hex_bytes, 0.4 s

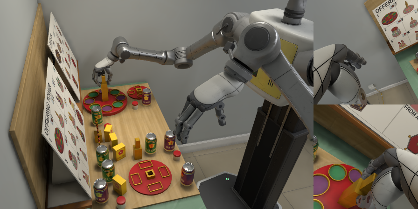R -264 799 1295, 1 100 0, -97 1 -23, 29, tips 15 27 134, 26 71 135, 7 72 135, -11 47 60. L 123 433 516, 0 100 0, 90 0 43, 104, tips 9 10 133, 25 -112 135, 7 -113 135, -11 -113 131. Base. Camera 948, 2 59 81, 100 -4 0

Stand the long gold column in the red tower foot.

80980282C800800800D857E66F884681188782780287C832800800800800800800800800800000800800800800800800800800800800800800800800800
